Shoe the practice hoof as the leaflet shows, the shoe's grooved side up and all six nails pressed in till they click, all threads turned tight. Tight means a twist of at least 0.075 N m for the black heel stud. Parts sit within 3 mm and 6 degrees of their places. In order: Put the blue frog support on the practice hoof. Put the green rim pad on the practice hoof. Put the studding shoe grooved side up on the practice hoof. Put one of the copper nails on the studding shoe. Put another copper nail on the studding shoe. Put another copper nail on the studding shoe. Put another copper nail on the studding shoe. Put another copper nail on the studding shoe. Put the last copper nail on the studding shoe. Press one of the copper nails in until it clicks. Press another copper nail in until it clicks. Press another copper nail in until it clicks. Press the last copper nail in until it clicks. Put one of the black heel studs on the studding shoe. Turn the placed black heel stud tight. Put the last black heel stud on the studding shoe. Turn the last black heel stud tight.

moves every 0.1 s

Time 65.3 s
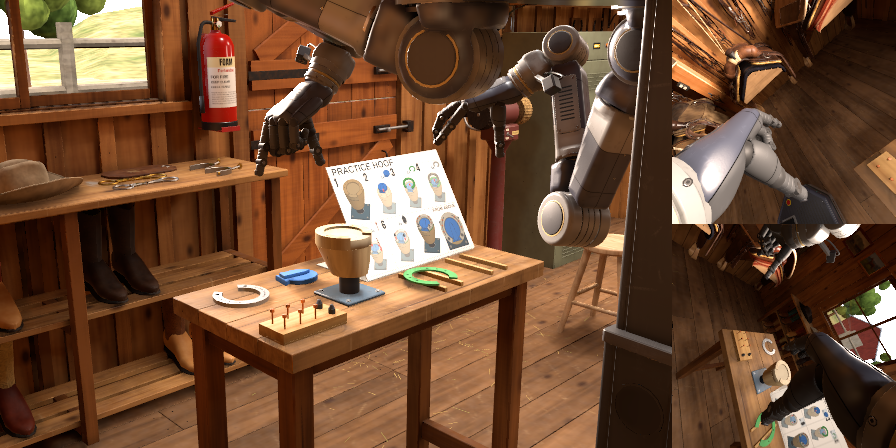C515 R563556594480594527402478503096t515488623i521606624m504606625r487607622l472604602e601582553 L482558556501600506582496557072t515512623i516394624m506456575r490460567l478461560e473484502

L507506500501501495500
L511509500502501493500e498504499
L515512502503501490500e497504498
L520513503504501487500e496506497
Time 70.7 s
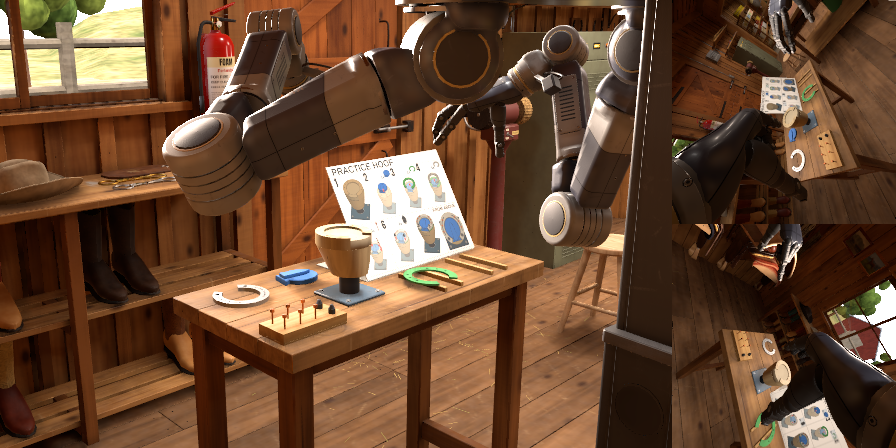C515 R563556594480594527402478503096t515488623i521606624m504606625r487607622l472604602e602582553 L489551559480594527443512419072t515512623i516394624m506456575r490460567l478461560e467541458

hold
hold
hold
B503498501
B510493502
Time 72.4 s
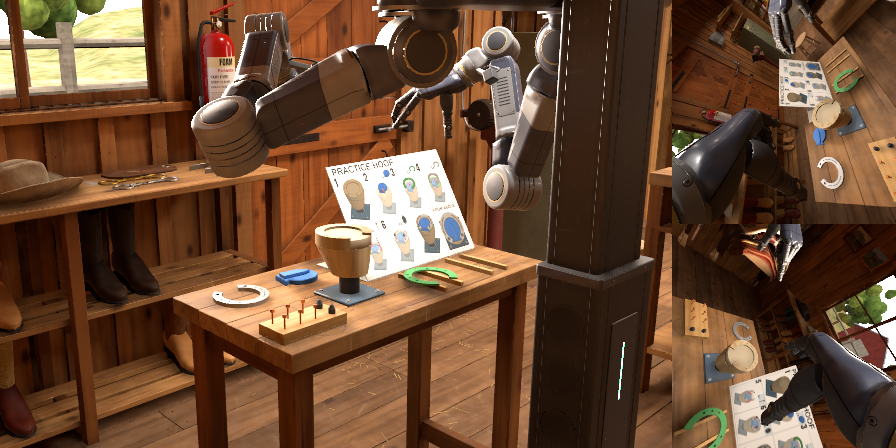C515 R547556661478594525403478495096t515488623i521606624m504606625r487607622l472604602e589582623 L476551619478594525451512414072t515512623i516394624m506456575r490460567l478461560e464541516

B544471510
B538475509
B531479507
B524484505
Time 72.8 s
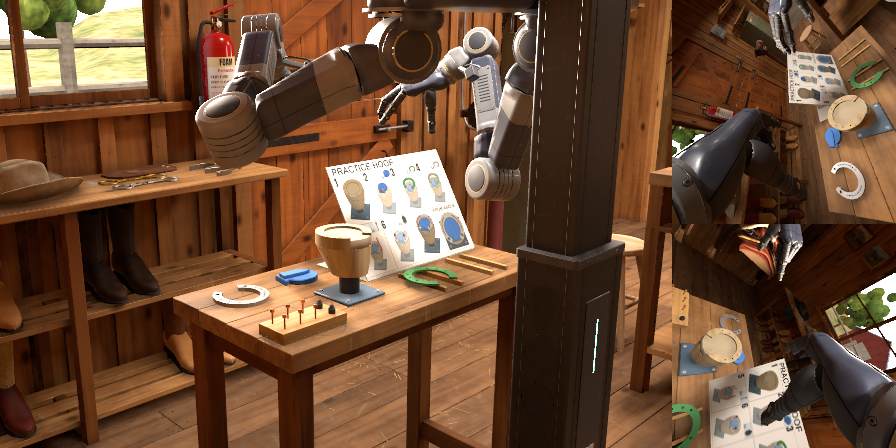C515 R541556681477594524403478492096t515488623i521606624m504606625r487607622l472604602e584582644 L471551637477594525453511412072t515512623i516394624m506456575r490460567l478461560e462541534

B516489504
B508494502
hold
hold
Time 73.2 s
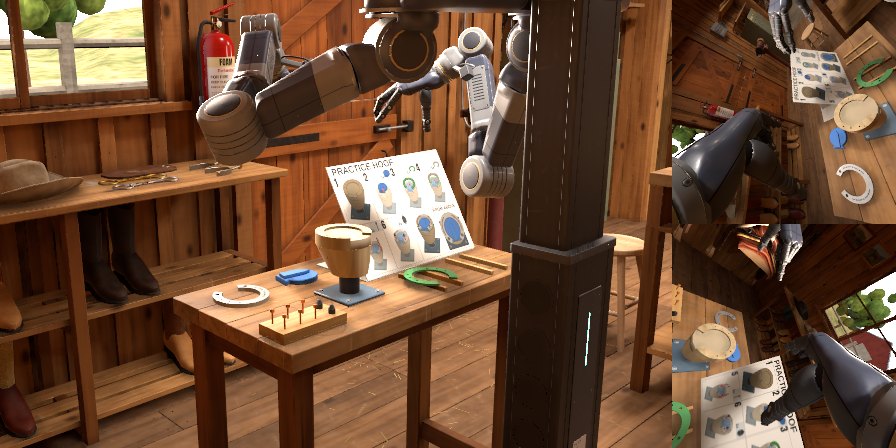C515 R539556685477594524403478491096t515488623i521606624m504606625r487607622l472604602e583582650 L470551641477594525454512412072t515512623i516394624m506456575r490460567l478461560e461541538

hold
hold
hold
hold
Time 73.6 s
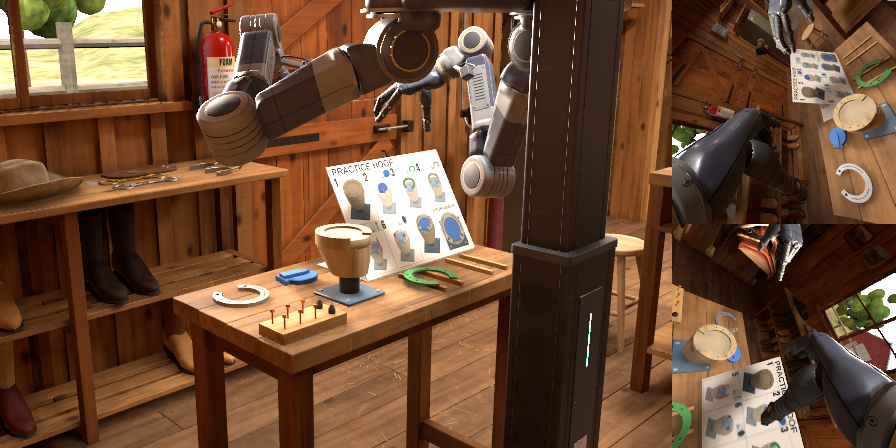C515 R539556685477594524403478491096t515488623i521606624m504606625r487607622l472604602e583582649 L470551641477594525454512412072t515512623i516394624m506456575r490460567l478461560e461541538

hold
hold
hold
hold
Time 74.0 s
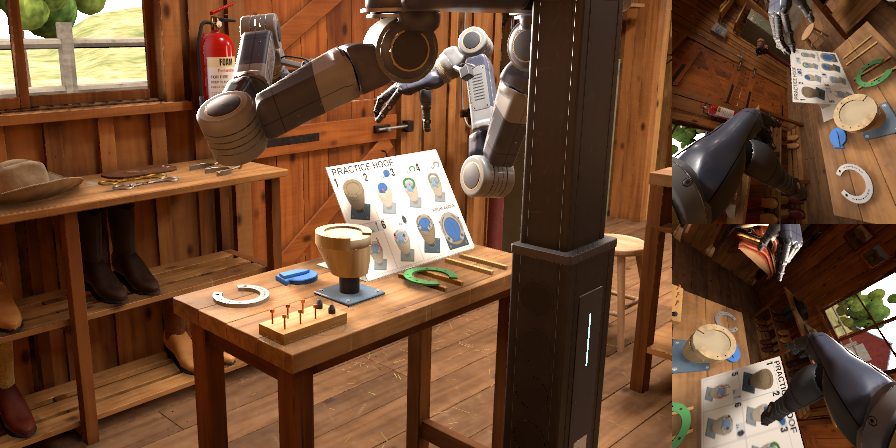C515 R539556685477594525403478491096t515488623i521606624m504606625r487607622l472604602e583582650 L470551641477594525454512412072t515512623i516394624m506456575r490460567l478461560e461541538

R501501500 L501501500
R501506500e500506500 L501506500e500506501
R501512500e499513501 L501512500e499513501
R501517499e499518501 L501517500e499518501
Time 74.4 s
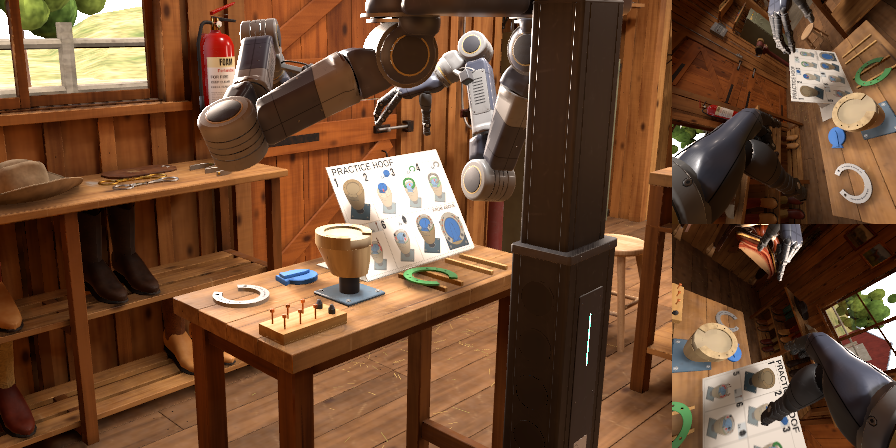C515 R539559685477594524403478491096t515488623i521606624m504606625r487607622l472604602e583585649 L470555641477594525454512412072t515512623i516394624m506456575r490460567l478461560e462544538

R501522499e502521498 L501521500e500521501
R501526500e505523494 L502526499e502525500
R502523500e503522496 L502523499e501523500
R502520499e500520500 L502519499e500519501
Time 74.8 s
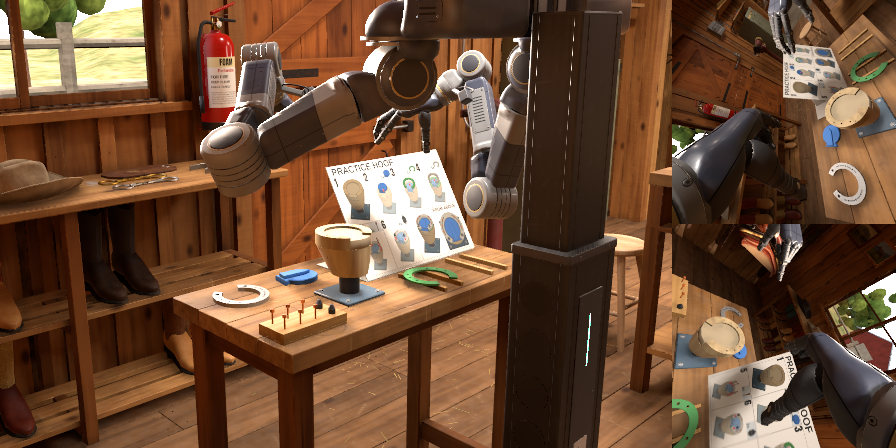C515 R539570685477594524403478491096t515488623i521606624m504606625r487607622l472604602e585595648 L470565641477594525454512412072t515512623i516394624m506456575r490460567l478461560e462554538

R501519499e499520501 L501518500e499519501
R501519500e499520501 L501519500e500520501
R501519500e500520501 L501520500e500520501
R501520500e500520500 L501520499e500520500
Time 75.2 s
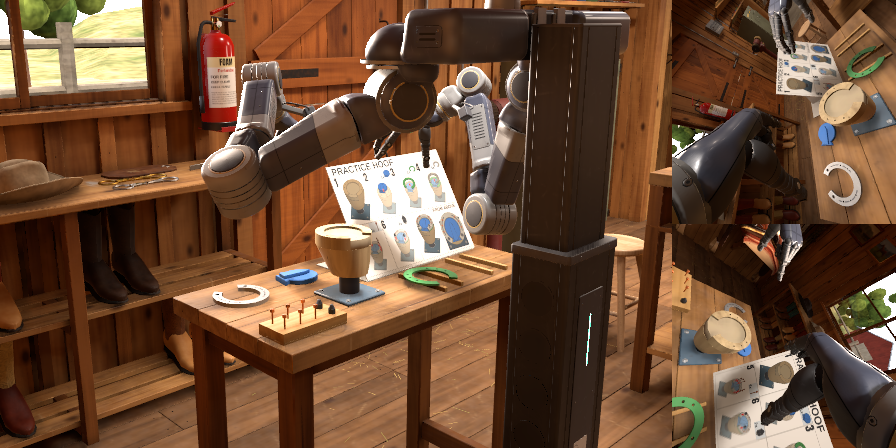C515 R539579685477594525403478491096t515488623i521606624m504606625r487607622l472604602e585604648 L470574641477594525454512412072t515512623i516394624m506456575r490460567l478461560e462563538

R501520499e499520500 L501519499e500520501
R501519499e498520501 L502518499e499519501
R502519500e499520502 L502519500e499519501
R502519500e499520502 L501519500e499520501
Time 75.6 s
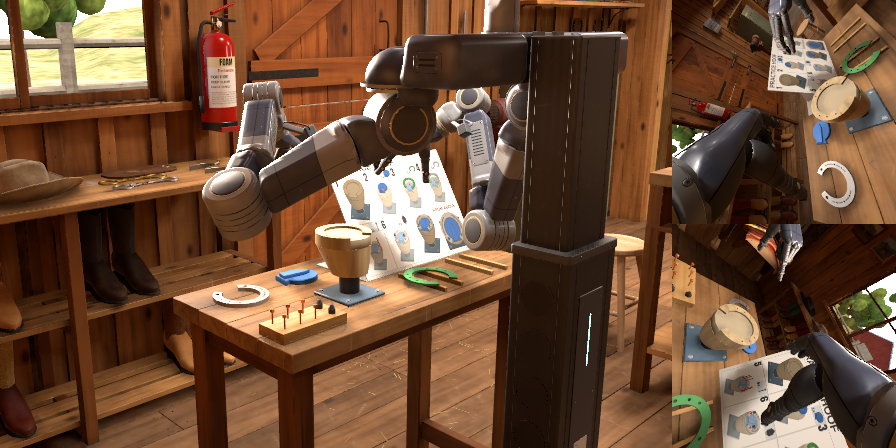C515 R539588685477594525403478491096t515488623i521606624m504606625r487607622l472604602e585613648 L470583641477594525454512412072t515512623i516394624m506456575r490460567l478461560e462572538

R501520500e499520501 L501520500e500521501
R501519499e499520501 L501519499e500520501
R501516499e497519503 L501516499e499518501
R501511500e494515506 L501511500e497513502
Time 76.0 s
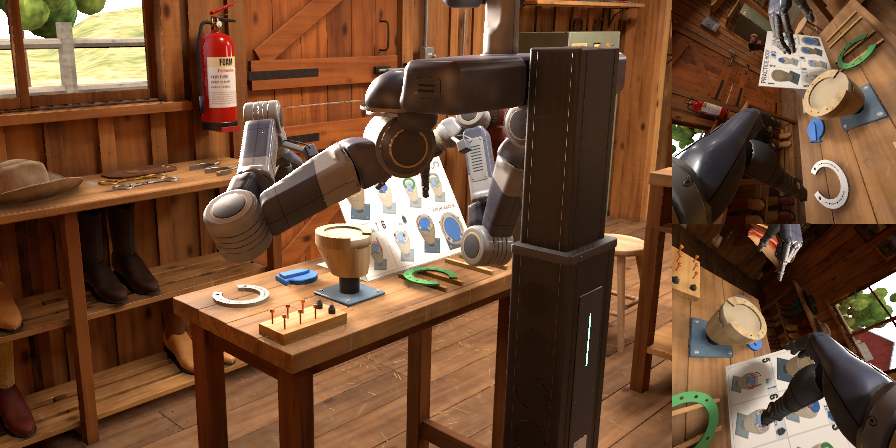C515 R539596685477594525403478491096t515488623i521606624m504606625r487607622l472604602e584622648 L470592641477594525454512412072t515512623i516394624m506456575r490460567l478461560e462581538

R501506500e496508504 L501505500e498507502
hold
hold
hold
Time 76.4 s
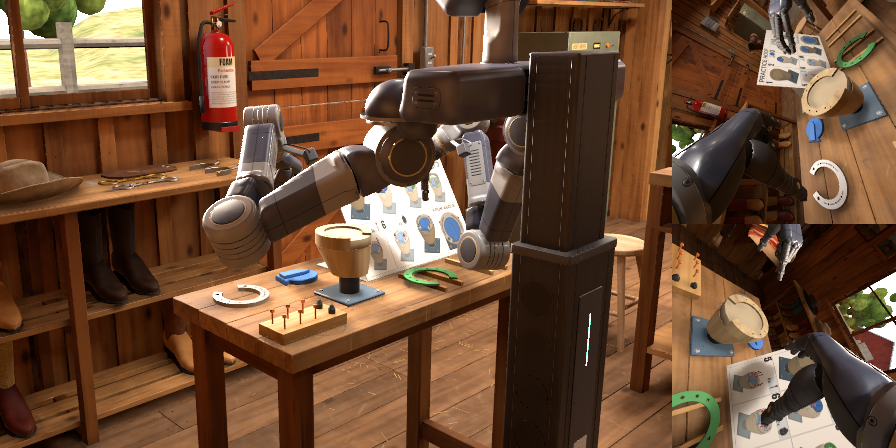C515 R539598685477594525403478491096t515488623i521606624m504606625r487607622l472604602e583624650 L470593641477594525454512412072t515512623i516394624m506456575r490460567l478461560e461582539

hold
hold
Rm500497500
Ri498500500m500480498r500487501l500497502
Ri496500500m500453483r500460494l502476507
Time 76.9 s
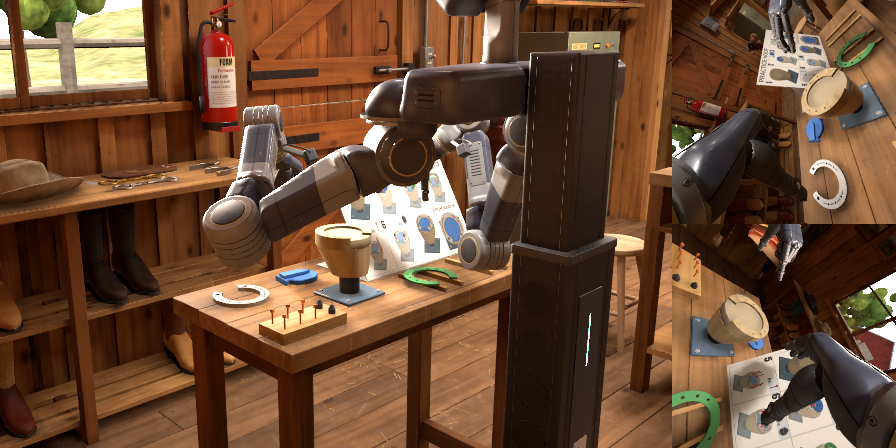C515 R539598685477594525403478491096t515488623i520606624m504594624r488599622l472602603e583624650 L470593641477594525454512412072t515512623i516394624m506456575r490460567l478461560e461583539

Ri495500500m502444459r502439468l506444494
Rm502460454r503449451l507439465
Ri498500500m502484467r502475452l504461454
Rr501495473l502490464
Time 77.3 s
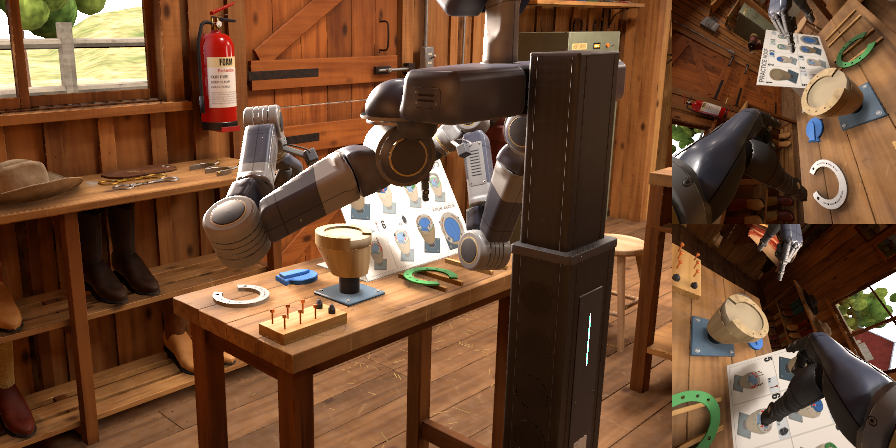C515 R539598685477594525403478491071t515488623i516604624m506544577r490540571l478537569e583624650 L470593641477594525454512412072t515512623i516394624m506456575r490460567l478461560e461583539

Rm500499496l500500488
Rt500501500i500498500l501501494
R491500499500503499500t500510501i500490501m500500499 L498500492
R476502500499508498500t500513501i500488501 L493500483
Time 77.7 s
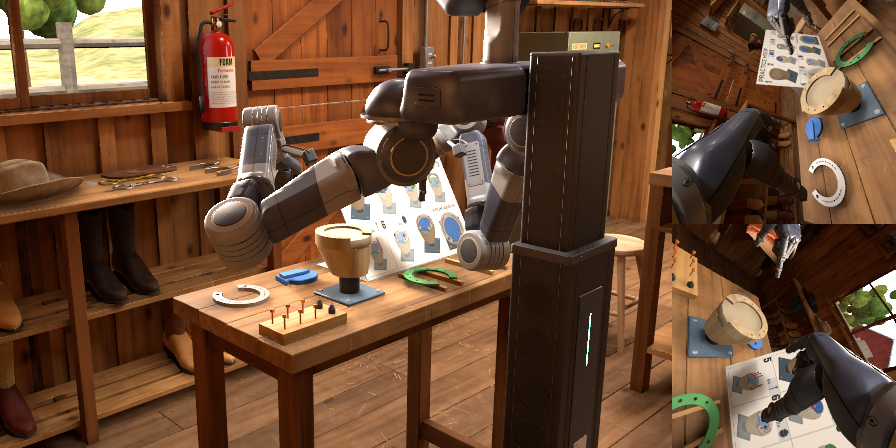C515 R536598685479594525402479495062t515493624i516598625m506543575r490540566l479539560e583624649 L469593639477594525454512412072t515512623i516394624m506456575r490460567l478461560e462583537

R458504500499514496500t500514499i499485494 L487501472500501500500
R443506500499519495500t500512493i500486488 L483501465
R435506500499522495500t500513486i501486483 L484501468500501500500e515506474
R433507500499523494500t500511484i501489488 L488500476
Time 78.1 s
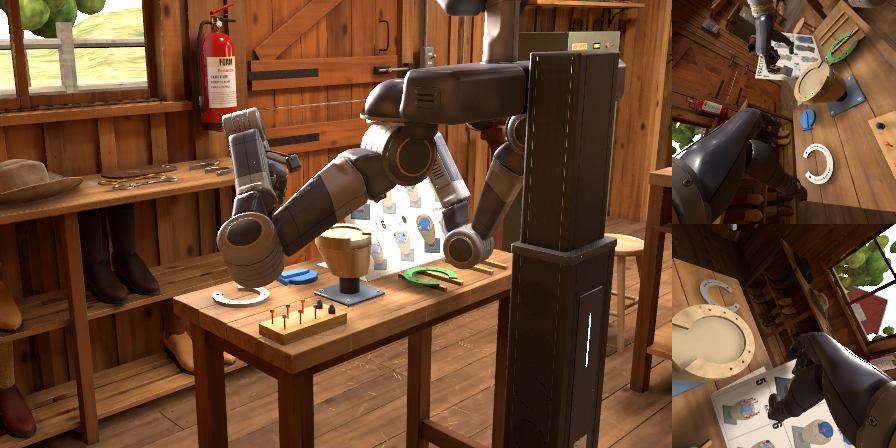C515 R511601685495596526404488524034t516511615i516579611m506544574r490540566l479539559e574621648 L463594625477594525452512413072t515512623i516394624m506456575r490460567l478461560e469587526

R434511501499525494500t501511488i500497494 L494500487
R436518502500526494500t500505495i500497499
R444529502501527494500t500503498i500497500
R455540501502527494500t500503499i500497499 L502499500
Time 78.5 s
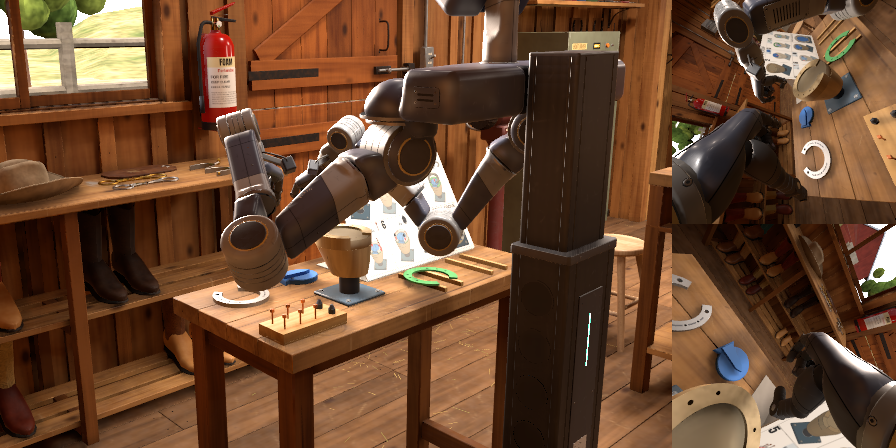C515 R484612685516596524420498560025t516519606i516574608m506544574r490540566l479539559e558612646 L461594623477594525452512413072t515512623i516394624m506456575r490460567l478461560e470587524

R467549501503526494500t500502500i500498500
R480555501504525494500t501506499i501494498m500500499r500500499l500500499
R491552500504521495500t501500500i500500501m501500500r500501500l500500501
R498539500503514496500t501504499i501495499m500500499r500500499l500500499
